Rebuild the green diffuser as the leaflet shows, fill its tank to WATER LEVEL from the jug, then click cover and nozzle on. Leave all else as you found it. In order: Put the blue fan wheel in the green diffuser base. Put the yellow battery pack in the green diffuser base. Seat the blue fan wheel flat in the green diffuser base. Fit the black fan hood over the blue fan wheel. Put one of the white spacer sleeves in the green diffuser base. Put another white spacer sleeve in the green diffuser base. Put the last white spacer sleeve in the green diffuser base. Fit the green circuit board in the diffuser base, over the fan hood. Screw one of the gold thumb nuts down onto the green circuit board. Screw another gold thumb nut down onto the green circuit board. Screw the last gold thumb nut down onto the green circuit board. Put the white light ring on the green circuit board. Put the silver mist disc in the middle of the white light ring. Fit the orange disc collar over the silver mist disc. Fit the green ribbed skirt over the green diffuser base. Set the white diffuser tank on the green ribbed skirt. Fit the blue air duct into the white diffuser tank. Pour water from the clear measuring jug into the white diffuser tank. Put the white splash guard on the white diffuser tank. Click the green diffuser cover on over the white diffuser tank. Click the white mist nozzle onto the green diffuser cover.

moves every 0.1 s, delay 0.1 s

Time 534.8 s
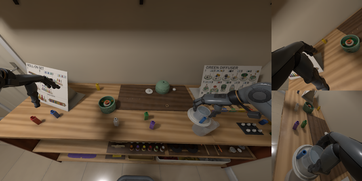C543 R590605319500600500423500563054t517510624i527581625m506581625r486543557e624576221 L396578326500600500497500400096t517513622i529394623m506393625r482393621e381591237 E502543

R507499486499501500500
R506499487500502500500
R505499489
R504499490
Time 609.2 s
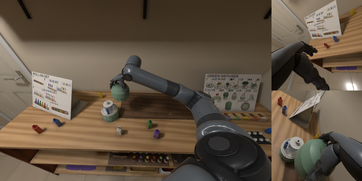C539 R467595367500600500416501555096t517484619i530612620m506616618r482611619e568578325 L361580262500600500546500411096t517513622i529394623m506393625r482393621e391593177 E473538

R455503481
R462505484
R472508488
R485507493
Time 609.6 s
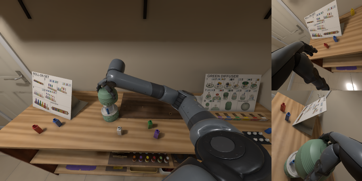C539 R452597361501600499416501555096t517484619i530612620m506616618r482611619e557579327 L361580262500600500546500411096t517513622i529394623m506393625r482393621e392593177 E473538

R495503498
hold
Rt500516504i500488504r499498501
Ri500488504r499498501
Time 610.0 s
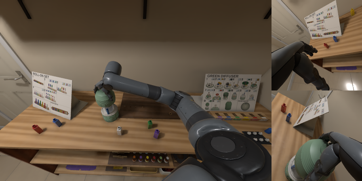C539 R449598360500600500416500554096t517484619i530612620m506616618r482611619e553580327 L361580262500600500546500411096t517513622i529394623m506393625r482393621e391593177 E473538

R500503499i500488504r499498501
R501509499i500488504r499497501
R502515499t501516504i500489504r499497501
R502518500i500489504r499497501
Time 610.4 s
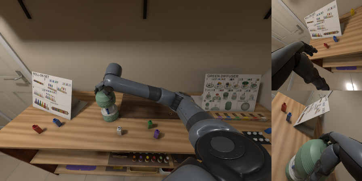C539 R449602359500600500416500554096t516484619i530612620m506616618r482611619e554582326 L361580262500600500546500411096t517513622i529394623m506393625r482393621e391593177 E473538

R501520500i500488504r499497501
R501520499i500488504r499497501
R501520499501500500500i500488504r499497501
R502520500i500488504r499497501
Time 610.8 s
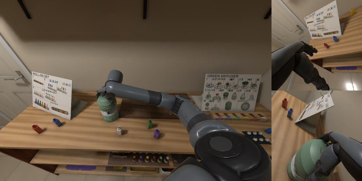C539 R450610359500600500416500554096t516484619i530612620m506616618r482610619e555585325 L361580262500600500546500411096t517513622i529394623m506393625r482393621e391593177 E473538

R502518500i500488504r499497501
R501516499t502516504i500489504r499498501
R500511500i500489504r499498501
R500507501i500488504r499497501
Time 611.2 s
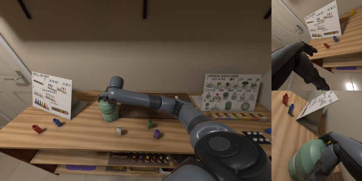C539 R450618359500600500416500554096t517484619i530612620m506616618r482610619e556589323 L361580262500600500546500411096t517513622i529394623m506393625r482393621e391593177 E473538

R500505501i500488504r499498500
R500505500i500488504r499498500
R500504499t500517504i500488504r499498501
Ri500488504r499498501
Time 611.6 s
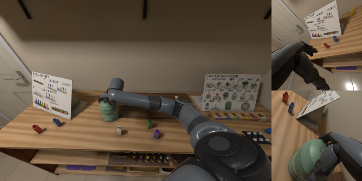C539 R450620360500600501416499555096t517484619i530612620m506616618r482610619e557590323 L361580262500600500546500411096t517513622i529394623m506393625r482393621e391593177 E473538

Ri500488504r499498501
Ri500488504r499497501
Ri500488504r499497501
Ri500488504r499497501
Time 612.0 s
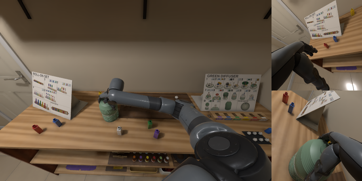C539 R450620359500600501416499555096t517484619i530612620m506616618r482611619e557590322 L361580262500600500546500411096t517513622i529394623m506393625r482393621e391593177 E473538

R501503500i500488504r499497501
R501506500t501517504i500488504r499497501e501498501
R500509500i500488504r499497501
R501512500i500488504r499498501
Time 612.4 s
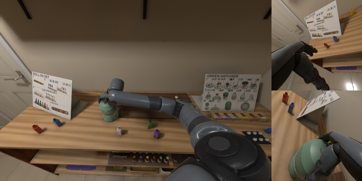C538 R450620360499600501416499554096t517484619i530612620m506616618r482611619e557589323 L361580262500600500546500411096t517513622i529394623m506393625r482393621e391593177 E473538

R501514500t502517504i500488504r499498501
R500516501i500488504r499498501
R500519501t500516504i499489504m500497501r500497501
R501520501
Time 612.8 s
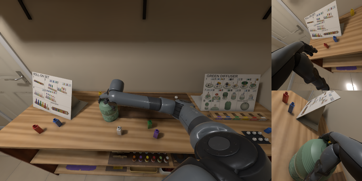C538 R449622360499600502416498554096t517483619i530612620m506616618r482611619e556590323 L361580263500600500546500411096t517513622i529394623m506393625r482393621e391593178 E473538

R501520501
hold
hold
hold
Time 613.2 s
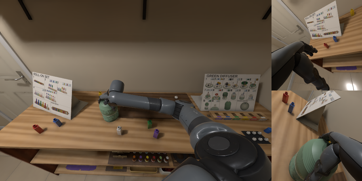C538 R449622360498600502416497555096t517483619i530612620m506616618r482611619e556590323 L361580263500600500546500411096t517513622i529394623m506393625r482393621e391593178 E473538

hold
hold
hold
R502520501
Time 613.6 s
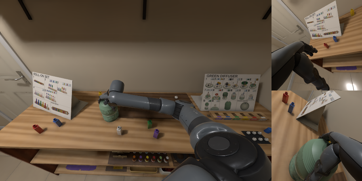C538 R449622360498600502416497555096t517483619i530612620m506616618r482611619e556590323 L361580263500600500546500411096t517513622i529394623m506393625r482393621e391593178 E473538

R502522501
R502523502
R502522502
hold
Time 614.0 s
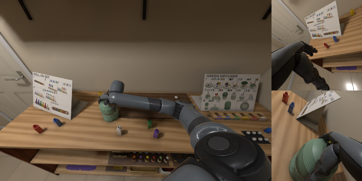C538 R449623361498600502416497555096t517483619i530613620m506616618r482611619e556591323 L361580263500600500546501411096t517513622i529394623m506393625r482393621e391593179 E473538

hold
hold
hold
hold
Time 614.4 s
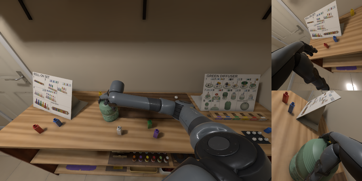C538 R449623360498600502416497554096t517482619i530613620m506616618r482611619e556591323 L361580263500600500546501411096t517513622i529394623m506393625r482393621e391593178 E473538

hold
hold
hold
hold
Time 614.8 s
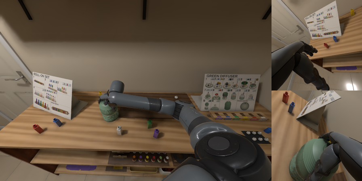C538 R449623360498600502416497554096t517482619i530613620m506616618r482611619e556591323 L361580263500600500546501411096t517513622i529394623m506393625r482393621e391593178 E473538

hold
hold
hold
R502516502t500515504i499490504
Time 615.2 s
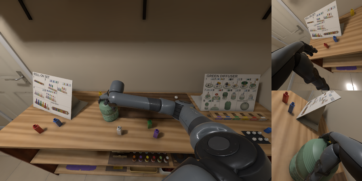C538 R449623360498600502416497554096t516482619i530613620m506616618r482611619e556591323 L361580263500600500546501411096t517513622i529394623m506393625r482393621e391593179 E473538

R502511502t500507502i500495502m500499500r500499500
R502509502t500499500i500499500m500501500r500501500
R502507502t500499499i500501499m500501499r500501499
R502506502t500498499i500501499m500502499r500502499
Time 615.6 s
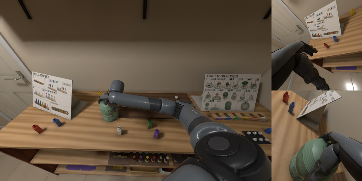C538 R449622360499600501416498554096t517481618i530614619m506617618r481612619e557590323 L361580262500600500546500411096t517513622i529394623m506393625r482393621e391593178 E473538

R501504501t499498499i500501499m500502498r500502498
R501499501t499495499i500503498m500504497r500504498
R501492501t499489494i501511492m500510493r499512491
R500481501t500487489i501513490m500511492
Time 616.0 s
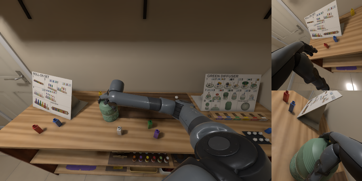C539 R450622359500600501416500554096t517477617i530617616m506621615r481616616e557590322 L361580262500600500546500411096t517513622i529394623m506393625r482393621e391592177 E473538

R500474500t500491492i501508493m500507495
R501471500i500502498m500501500r499505495
R501473500t499489492r500503497
R500483500m500499501
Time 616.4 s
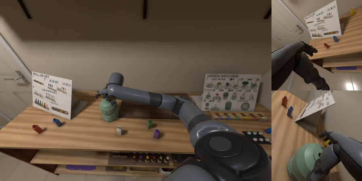C539 R450609359500600501416500554096t517467610i531627609m506628610r480627607e556585325 L361580262500600500546500411096t517513622i529394623m506393625r482393621e391592177 E473538

Rt500498498
hold
hold
hold
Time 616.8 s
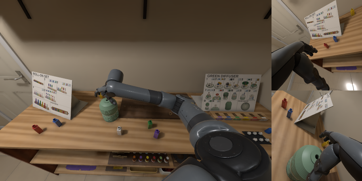C539 R450608359500600501416500554096t517466608i531627609m506628610r480628606e556585325 L361580262500600500546500411096t517513622i529394623m506393625r482393621e391592177 E473538

Rt500502502i500497503m500499501r500498501
Rt500508507i499491508m500494505r502481507
Rt500515511i498487510m500487510r506435500
Rt500518511i498480512m500482512r507422475
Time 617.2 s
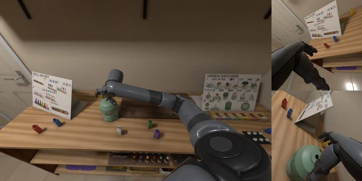C539 R450608359500600501416500554096t517473614i531619616m506622615r482601614e556585325 L361580262500600500546500411096t517513622i529394623m506393625r482393621e391593177 E473538

Rt500514507i499488507m500485509r505440457
Ri499492504m500491505r502474464
Ri500498501r500493483
Rr500499494
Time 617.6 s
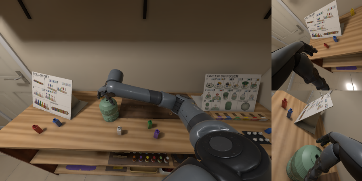C539 R450608359500600501416500554096t517486621i529607623m506608624r487541573e556585325 L361580262500600500546500411096t517513622i529394623m506393625r482393621e391593177 E473538

R502499501500501500500t500507502i500497501m500496500r500500495
R509491503500504500500t500512502i499492501m500491500
R519483506500506500500t500515502i499489501m500487500
R533483510500510500500i499488500m500487500
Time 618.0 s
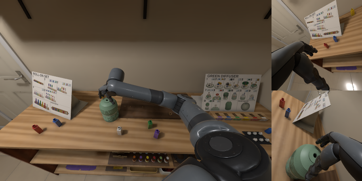C539 R454604361500600501419500559086t517496623i528598625m506599624r487541567e559583325 L361580262500600500546500411096t517513622i529394623m506393625r482393621e392593177 E473538

R544487514500514500500i499488500m500487500
R550491516500515500500t500503500i499488500m500488500e536492491
R550494516500515500500t500500498i499488500m500488500e536491489
R550497517500515499500t500501498i499488500m500488500
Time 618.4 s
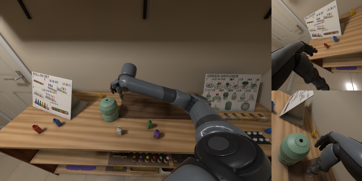C539 R472600367499600501432499573064t517504625i527585625m506585624r487541567e570581323 L361580262500600500546500411096t517513622i529394623m506393625r482393621e391593177 E473538

R550500517499514499500t500507499i500495500m500495500
R550500516499514499500t500512500i500496500m500496500
R550500516500515499500t500512500
R550500516500515499500t500502500i500497500m500498500
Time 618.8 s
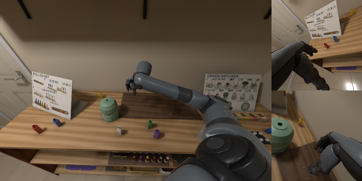C539 R497600375500600500453500588046t517514624i526576625m506576624r487541567e588577314 L361580262500600500546500411096t517513622i529394623m506393625r482393621e391593177 E473538

R551500516500514500500t500506499i500495499m500495499r500500498
R550500517500514500500t500503500i500499500m500499500r500499500
R550500517500515499500t500507500i500498500m500498500r500500499
R550500516500515499500t500501501i500502501m500502501r500500501
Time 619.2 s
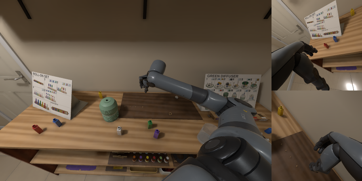C539 R517600381499600500471500596039t517518623i526573624m506573624r487540566e596574307 L361580262500600500546500411096t517513622i529394623m506393625r482393621e391593177 E473538

R550500516500515499500i500502500e517487484
R550500516500514499500t500498500
R550500517500514499500
R550500517500515499500
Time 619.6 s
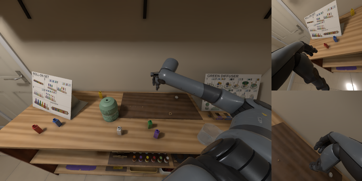C539 R540600389500600500493500600040t517518624i526575625m506575625r487540567e604569300 L361580262500600500546500411096t517513622i529394623m506393625r482393621e391592177 E473538

R550500517500515499500
R551500516500515500500
R550501516501515500500
R550504516501515499500
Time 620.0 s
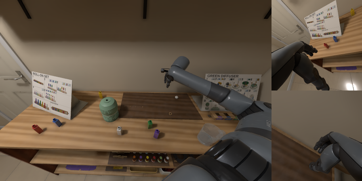C539 R565600397499600500519500598040t517518624i526575625m506575625r487540567e607568295 L361580262500600500546500411096t517513622i529394623m506393625r482393621e391592177 E473538

R549508516500515499500
R547517516500516499500e499501501
R543525515500516499500e498503501
R537533512500514499500
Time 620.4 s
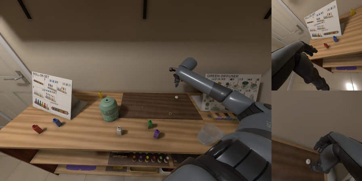C539 R584606403500600499539501592040t517518624i526575625m506575625r487540567e607569295 L361580262500600500546500411096t517513622i529394623m506393625r482393621e391593177 E473538

R529541509501511500500
R521547507501508500500
R513547504501506499500
R506540502
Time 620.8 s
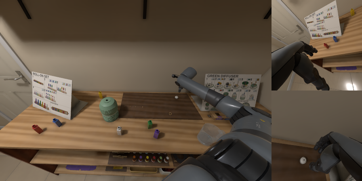C539 R596626407500600500554501584041t517518624i526575625m506575625r487540567e604577297 L361580262500600500546500411096t517513622i529394623m506393625r482393621e391593177 E473538

R501530501500501500500
R499515500
hold
hold
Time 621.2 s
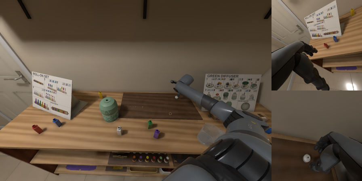C539 R596635407500600499554501584041t517518624i526575625m506575625r487540567e602581297 L361580262500600500546500411096t517513622i529394623m506393625r482393621e391593177 E473538

hold
R498507502
R496514504
R495521504
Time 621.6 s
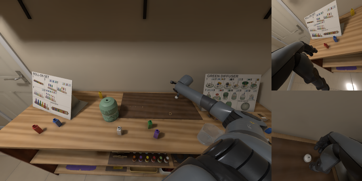C539 R595638408500600499554501584041t517518624i526575625m506575625r487540567e601583298 L361580262500600500546500411096t517513622i529394623m506393625r482393621e391593177 E473538

R496524504
R497523502
R499517500
R500510499
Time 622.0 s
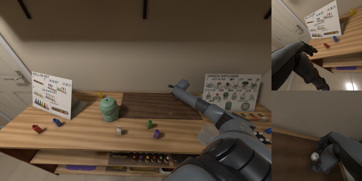C539 R594647409500600499554501584040t517518624i526575624m506574625r487540567e597587299 L361580262500600500546500411096t517513622i529394623m506393625r482393621e391593177 E473538

hold
Rm500501500
hold
hold
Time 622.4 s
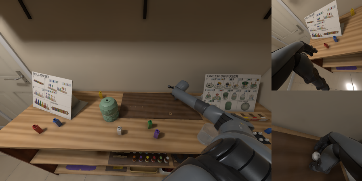C538 R594647409500600500554500584040t517518624i526575624m506575624r487540567e597587299 L361580262500600500546500411096t517513622i529394623m506393625r482393621e391593177 E473538

R501500500
R501496500
R500495500
hold
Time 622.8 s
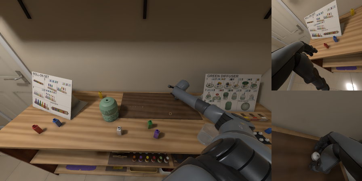C539 R594646409500600500554501584041t517518624i526575624m506575624r487540567e597587299 L361580262500600500546500411096t517513622i529394623m506393625r482393621e391593177 E473538

hold
hold
Rt500503500i500498500m500497500
Rt500505500i500496500m500495500
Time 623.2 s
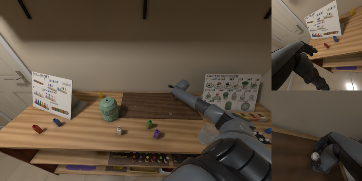C539 R594646409500600499554501584041t517518624i526575624m506575624r487540567e598587299 L361580262500600500546500411096t517513622i529394623m506393625r482393621e391593177 E473538

Ri500496500m500495500
Rt500504500i500496500m500495500
Rt500504500i500496500m500495500
Rt500504500i500496500m500495500
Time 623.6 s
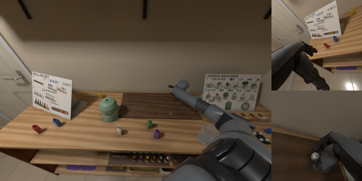C539 R594646409500600499554501584029t517524624i526570624m506568625r487540567e598587299 L361580262500600500546500411096t517513622i529394623m506393625r482393621e391593177 E473538

Rt500504500i500496500m500495500
Rt500504500i500496500m500495500
Rt500499500i500496500m500500499
Ri500496500m500501500
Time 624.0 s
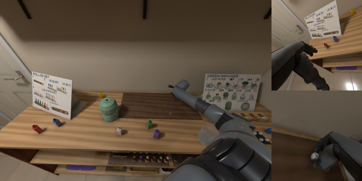C539 R594646409500600500554501584023t517526624i525566625m506565625r487540567e598587299 L361580262500600500546500411096t517513622i529394623m506393625r482393621e391593177 E473538

Rt500503499i500501500m500498499
Rt500508498i500500499m500496499r500500499
R500499500t500509498i500499499m500495499r500500497
R500492500t500506499m500497499e504493500
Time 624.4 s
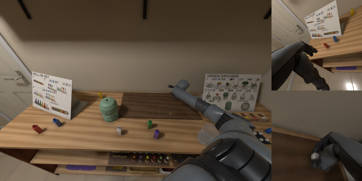C539 R594646409500600499554501584022t517527623i525565624m506565625r487540566e598587299 L361580262500600500546500411096t517513622i529394623m506393625r482393621e391593177 E473538

R500483500m500496499r500500497
R499470499t501507499i500497500m500495499r500500497
R497459499500499500500t501508499r500500497
R493453498500497500500i500497499m500495498r500500497
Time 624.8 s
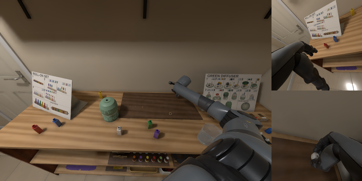C539 R594636409500600500554500584021t517527623i525565624m506565625r487541562e600583299 L361580262500600500546500411096t517513622i529394623m506393625r482393621e391592177 E473538

R489450496500496500500t501509498i500496499m500494498r500500497
R483451495500494500500
R477454493499492500500t501511497m500494497r500501498e506479500
R470460490499491500500i500496499r500501498e505481500
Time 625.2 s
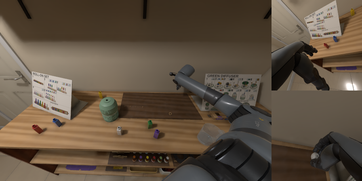C539 R587612406500600500546500589021t517528624i525565624m506564625r487541559e605572298 L361580262500600500546500411096t517513622i529394623m506393625r482393621e391593177 E473538

R463466488499489500500
R457476486499488500500r500501499
R453483485500487501500
R451491484500488501500
